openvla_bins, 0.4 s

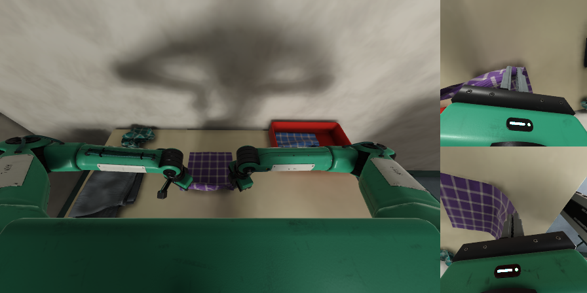R 66 169 654, -11 61 79, 38 76 -53, 2. L -165 180 656, -2 62 79, -87 -40 29, 10. Base. Head 0 54. Camera 816, 0 -58 -82

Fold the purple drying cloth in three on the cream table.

128 169 132 128 121 118 1 128 169 131 128 128 128 13 128 128 128 128 128
